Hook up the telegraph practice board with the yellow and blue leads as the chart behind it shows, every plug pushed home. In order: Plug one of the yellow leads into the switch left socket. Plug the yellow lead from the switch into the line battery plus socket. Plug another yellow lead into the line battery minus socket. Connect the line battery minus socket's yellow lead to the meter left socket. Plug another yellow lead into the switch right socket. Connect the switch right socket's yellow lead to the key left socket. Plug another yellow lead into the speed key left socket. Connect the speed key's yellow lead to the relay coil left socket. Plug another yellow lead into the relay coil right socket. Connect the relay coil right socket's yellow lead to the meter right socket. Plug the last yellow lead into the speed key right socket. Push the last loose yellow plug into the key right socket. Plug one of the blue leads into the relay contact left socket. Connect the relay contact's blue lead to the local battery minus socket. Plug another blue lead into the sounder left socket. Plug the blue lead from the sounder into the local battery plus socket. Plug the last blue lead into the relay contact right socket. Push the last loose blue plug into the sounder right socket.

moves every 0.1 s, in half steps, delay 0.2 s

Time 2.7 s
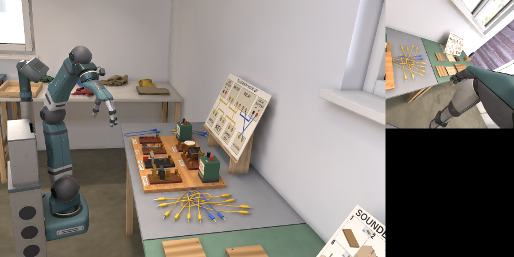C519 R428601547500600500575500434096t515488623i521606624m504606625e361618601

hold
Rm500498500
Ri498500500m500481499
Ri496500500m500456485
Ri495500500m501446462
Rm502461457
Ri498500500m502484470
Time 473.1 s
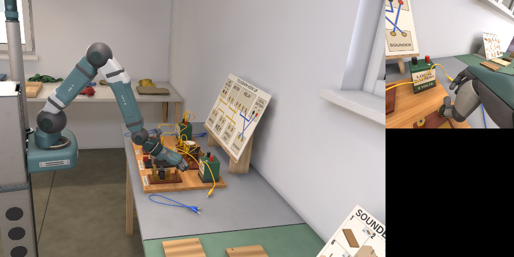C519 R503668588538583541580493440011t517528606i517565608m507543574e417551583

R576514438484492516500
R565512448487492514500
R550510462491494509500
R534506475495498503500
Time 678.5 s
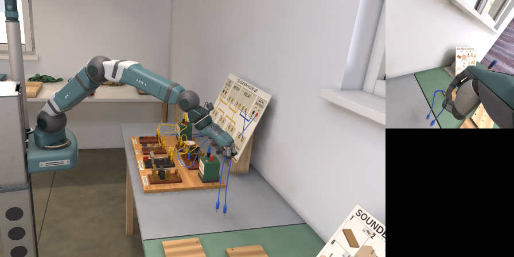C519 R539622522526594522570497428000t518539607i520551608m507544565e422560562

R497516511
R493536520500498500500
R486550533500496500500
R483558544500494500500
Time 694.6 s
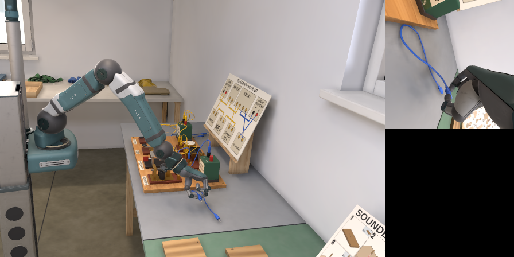C519 R521673541524584452595490530002t518534607i519557608m507545563e428563568

R475482571539522488500t501511494i502489494
R475486566542522489500t502513493i501488493
R476488565542522489500t503514492i500486491
R477492563542522489500t503513492i503487492
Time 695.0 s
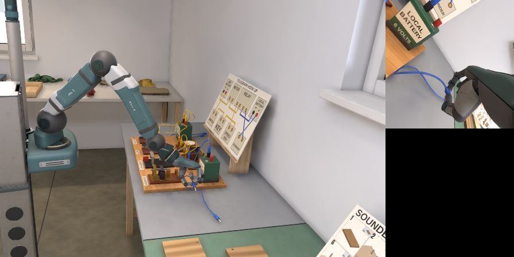C519 R515669558527593474596474509001t517534606i520556609m507545563e422556574

R477494563543520490500i503488492m500501499
R476494561544520492500
R476494561544520492500t501513493
R478498560544520492500t501511494i502490494
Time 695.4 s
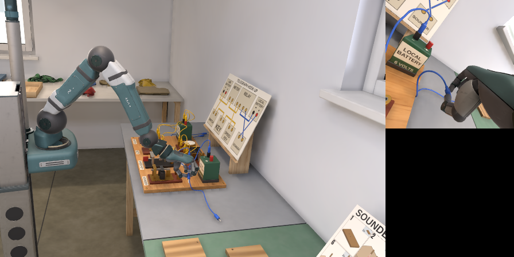C519 R510667572533595500593468484002t518534607i518556608m507545562e419553578

R478500560544518492500
R477500558544518492500t501512493i503489493
R477502558545518494500t501511494i502490494m500499501
R479504557545518496500
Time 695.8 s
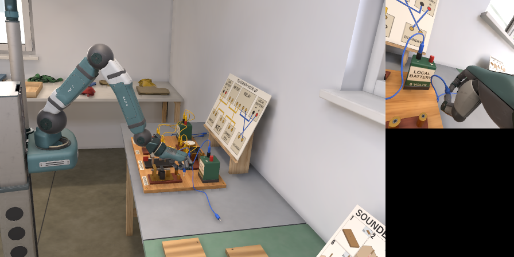C519 R505667586540588525587472460002t518534607i519556608m507546562e417551582

R481506556545516496500
R482506551542514498500
R482506542534510500500t502512493i503489493
R486504533522506499500t501511494i502490494
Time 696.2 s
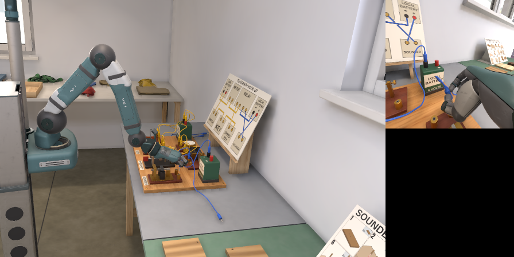C519 R500667598547574547580486442002t518534607i518557608m507545563e418552586

R492504527513502500500t501510494
R494504519506498499500i497490494
R496504514
R498502508
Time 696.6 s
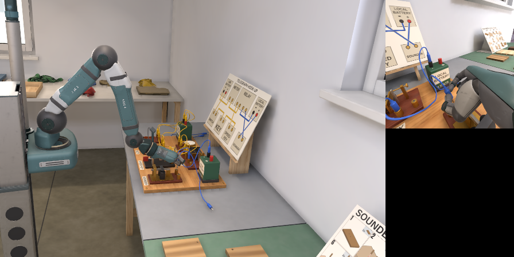C519 R498667605550566556578495437002t517534606i519557609m507545563e420553589

hold
hold
hold
R499504503508504498500
R500510504516508496500
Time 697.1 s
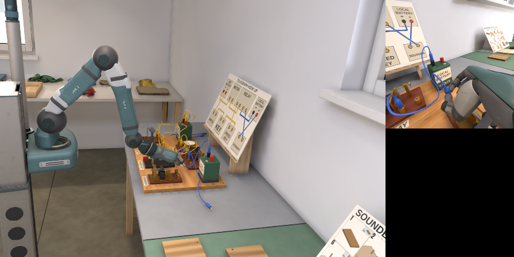C519 R497668607549566557578495438002t518534606i518557609m507545563e420554590

R501512502512506498500
R503508501
R500506500
R500506500
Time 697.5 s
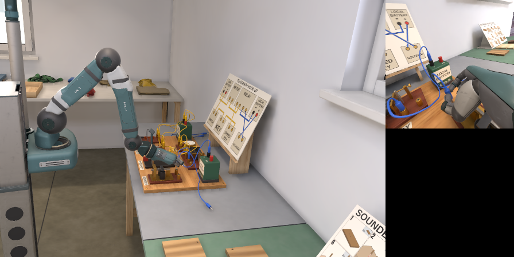C519 R498669607553561560576499435002t518534606i518557609m507545563e423556591

R500508500
R500506500
R499506498
hold
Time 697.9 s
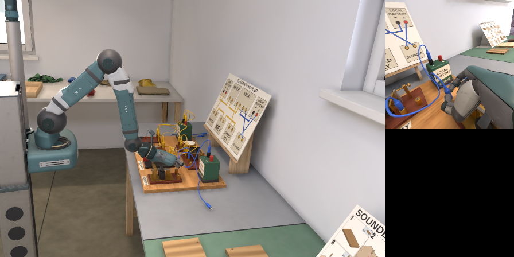C519 R498671607553560560576499435002t518534606i518557609m507545563e424557591

R500502500
hold
hold
R497502499
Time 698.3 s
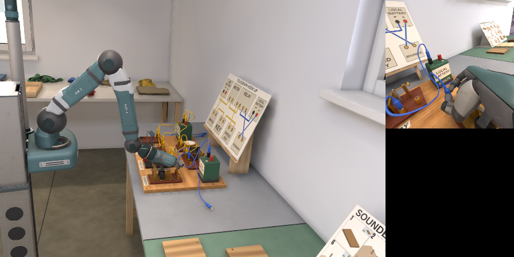C519 R498671607553560560576499435002t518534606i518557609m507545563e424558591

R496502497t502511494i503488493
R495502496t502513493i503486491
R497502495502502499500
R497502495t501511494i503488493m500501499
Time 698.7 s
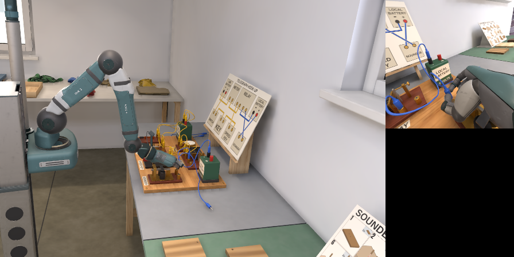C519 R497672607553561560576499435002t518534606i518557609m507545563e424558591

Rt500514492i503486491
R497504499t501516491i504484489
Rt501518489i504482487
Rt501520488i505481486m500499501
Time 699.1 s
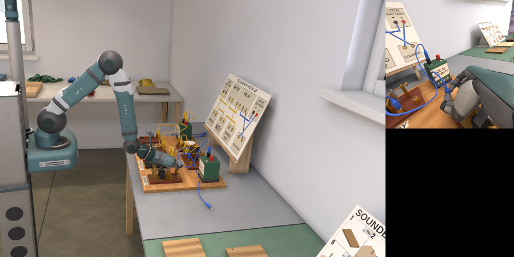C519 R497672606554560560575499434002t519534607i518556609m507546562e425558590

Rt501522486i505479484
hold
hold
R500506500t501521486i505480485
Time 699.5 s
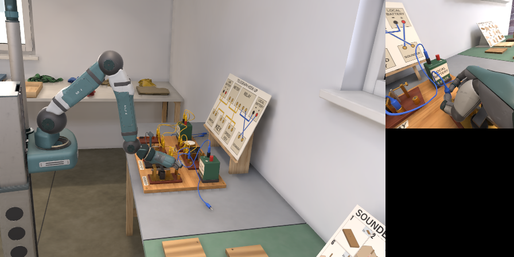C519 R497672606554560560575498434002t520534607i518557608m507545563e425558590

R500508500
R497510499t500520487i504481486
R497510499
R498510501t500519488
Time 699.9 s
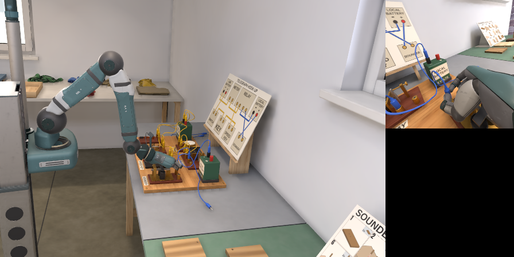C519 R497673606554560559575499434002t520534607i518556608m507545563e426559590

R498510501
Ri504482487
hold
hold
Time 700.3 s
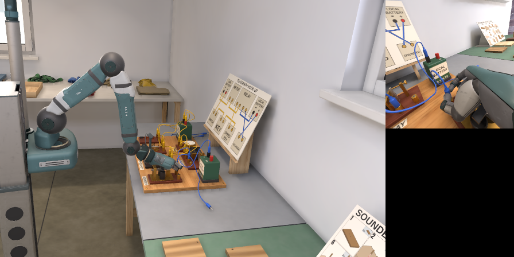C519 R496674606554560560575498434002t520534607i519556608m507545563e427560591

R498504501t499514492i503486491
R498500501t500505497i501495497
Rt500499500i500501500
R498498501t500497500i499503500
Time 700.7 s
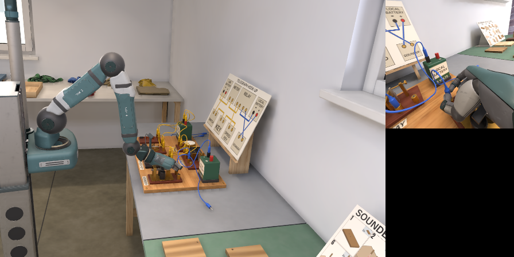C519 R497674606554560559575498434002t520534607i518557608m507545563e426560590

R501492502502500499500t500494502i499505500
R503484501505502497500t499495500i499507499m500499505
R501482502507502496500t499499499i500504499m500498507
R501480502506502494500t499501499i500502500m500499507
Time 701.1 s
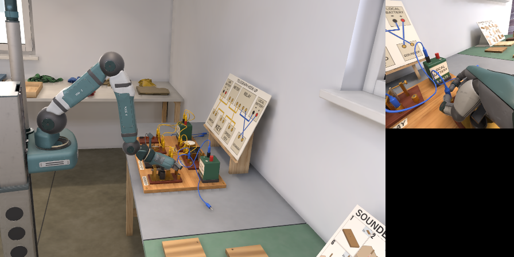C519 R496673606554560560575499434006t519531607i518560608m507545563e426559590

R502480504506502494500m500500506
R501484502507502496500t499501500
R501490502m500501503
hold
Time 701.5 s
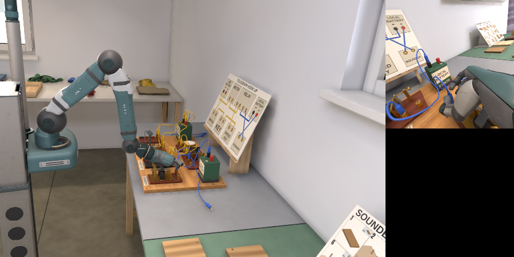C519 R497669607557555561574499432009t518530606i518564608m507543571e424557591

Ri500499500
hold
Rt500505500i501495500
hold
Ri500495500
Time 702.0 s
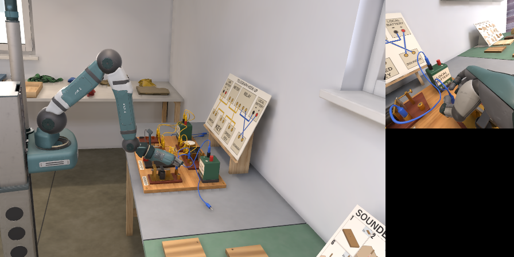C519 R497667607558553562573500432009t518530606i518563608m507544574e423557591

Ri500495500
Rt500501500i500495500
Rt500502500i501495500
Rt500503500i501495500
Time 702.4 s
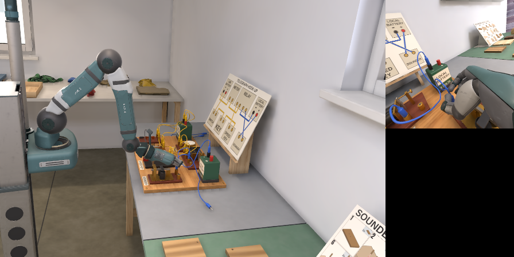C519 R497667607558553562573500432000t518535607i518557608m507544574e423557591

Rt500503500i501495499
Rt500503499i501495498
Rt500504497
Ri500495497m500500498
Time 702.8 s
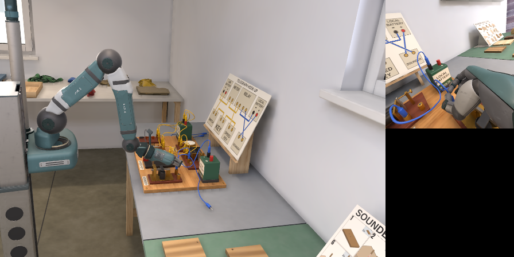C519 R497667607558553562573500432000t518537607i519553609m507544574e423557591

Rm500500497
hold
Rm500500498
R499504498
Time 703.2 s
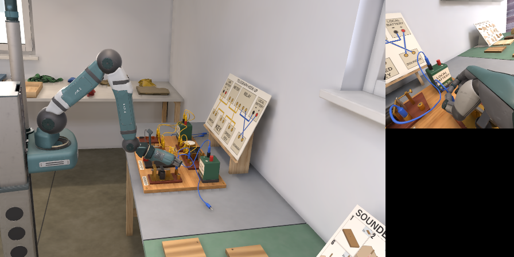C519 R497667607558553562573500432000t518537606i519552608m507544572e423557591

R499508498
R497510499
R498514501i501496498
R498518501
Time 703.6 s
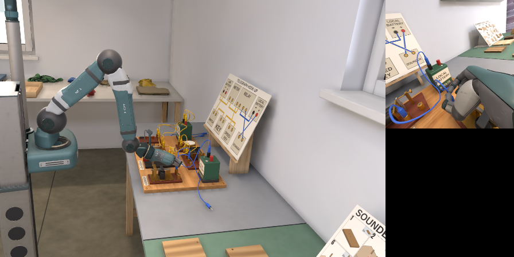C519 R497668607558553562573500432000t518537606i519551608m507544571e424557591

R498522501
R498524501t500505499
R498526501i500495498
Rt499506498i501494497
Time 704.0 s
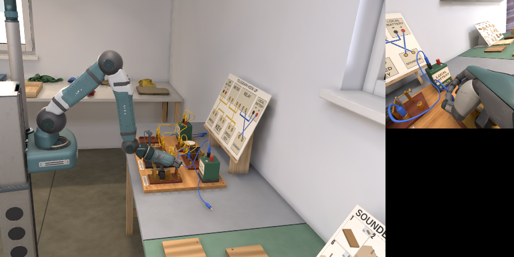C519 R497669607558553562573499432000t519537605i520552607m507544570e425558591

Ri501493496
hold
Rt499507498i502491496m500500499
hold
R498510501t499508497i502490495
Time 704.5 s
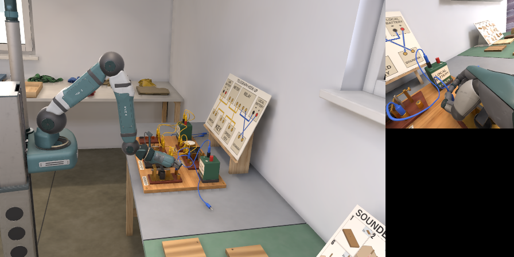C519 R497670607558553562573499432000t520538605i519553608m507544570e426559591

R500504500
R500500500t499509496i501489494m500500499
R500498500
R500498500t500511495i503488493
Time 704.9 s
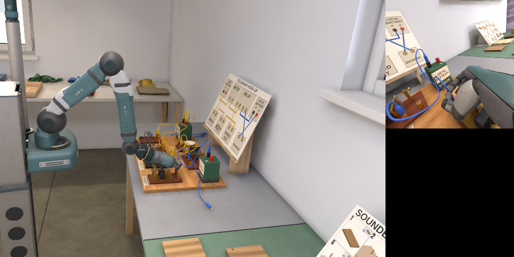C519 R497670607558553562573500432000t519538605i519553608m507544569e426559591

R500498500
Ri503488492m500500499
Rm500500497
hold
Rm500500497
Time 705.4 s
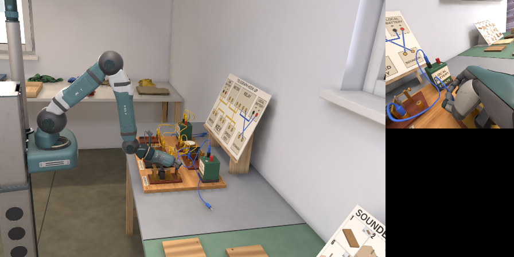C519 R497669607558553562573500432000t519538606i519552608m507544568e425558591

hold
Rt500506497i502494495m500500501
Rt499497500i500505498m499499505
Rt499491502i498512499m499501507
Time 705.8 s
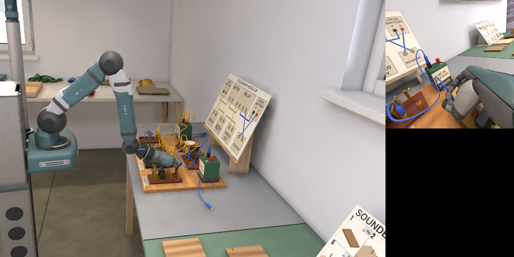C519 R497669607558553562573500432000t519538606i519552608m507544565e425558591

Rt499489503i498513500m500500506
Rt499492502i498509501m500500505
Rt500497499i499503500m500500502
Rt500500498m500500501
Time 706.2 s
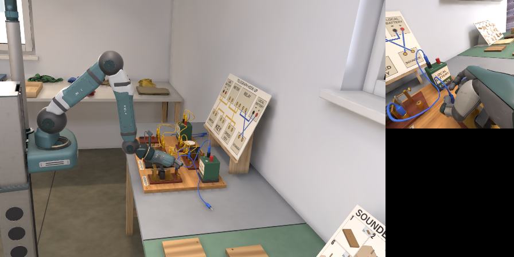C519 R497669607558553562573500432010t518529608i518565608m506544572e425558591

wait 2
R497498499
R490486490500502500500
R479470477500504500500
R476454468496504500500
R477446462485502501500
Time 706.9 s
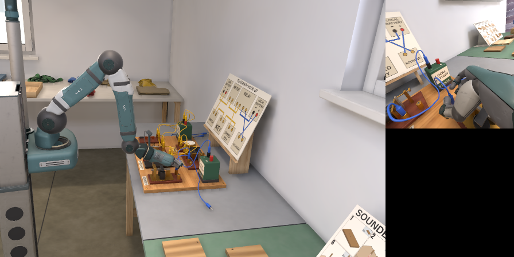C519 R496668606558553561573500431012t518528606i517566608m506544574e424557590

R488464461470494503500
R498490462457488505500
R505506463451484506500
R509510463451482506500
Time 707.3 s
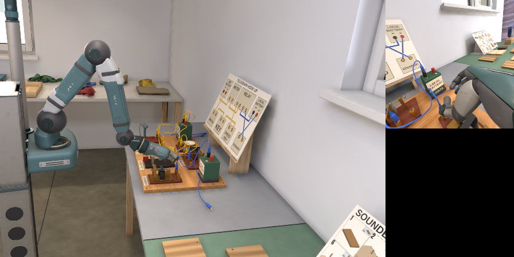C519 R491659598558561554573492432012t518528606i517566608m506544574e413548586

R513510461451482506500
R517510461452480508500
R521512459453480510500
R524512460453480510500
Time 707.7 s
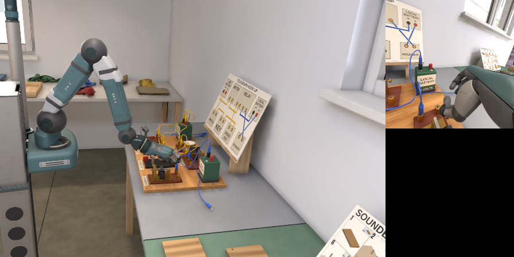C519 R493661589549580535581473449012t518528606i517566608m506544574e411547584

R528514460453478510500
R533516459453478510500
R537516459455476509500
R541516457456476511500
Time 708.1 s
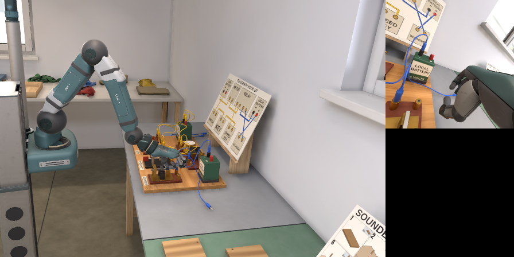C519 R498665580539592511590465474012t518528606i517566608m506544574e413548581

R543516458457476512500
R546518459457474512500
R550518459456474511500
R553518460458474511500
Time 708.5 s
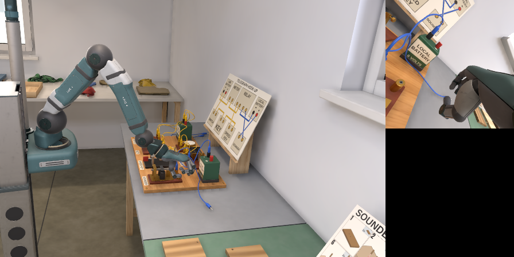C519 R507669570531594485595469503012t518528606i517566608m506544574e418552579

R556518460458472511500
R559518461460472510500
R553518464466476509500
R545514471473480508500
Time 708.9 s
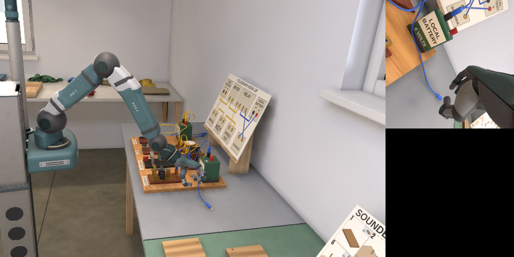C519 R518673560529588462594483531012t518528606i517566608m506544574e425559576

R536510478481486506500
R527506483490494503500
R518504488
R512502493
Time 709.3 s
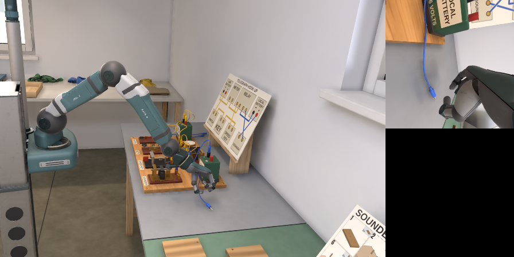C519 R529676553530580448588497547012t518528606i517566608m506544574e431566574

R505502497
R504500498
R502500499
hold
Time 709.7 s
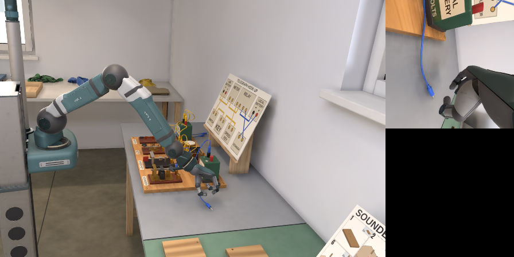C519 R532676551530579447588498547012t518528606i517566608m506544574e433568573

hold
R498518501
R500536500
R500550500
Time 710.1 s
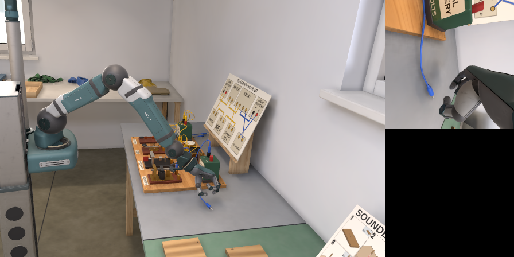C519 R532677551530579447588498547012t518528606i517566608m506544574e433568573

R499552498
R499540498
R500524500
R501512502
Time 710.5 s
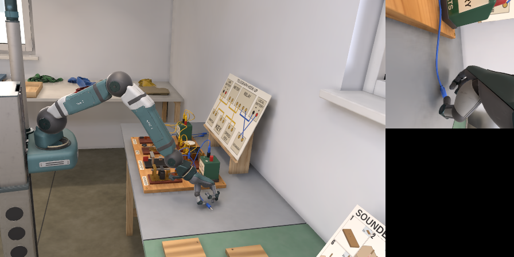C519 R532687551530580447588498547012t518528606i517566608m506544574e437574572

R498508501
R498504501
R500502500
Rt500500501
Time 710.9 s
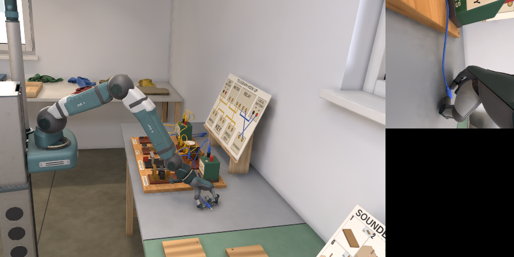C519 R532690551530579447588498547012t517529606i517566608m506544574e439577572

hold
Rt501504501i501495501
R500500500i501495500
R500498500t501504500i501495500
Ri500495500
Rt500502500i500495500
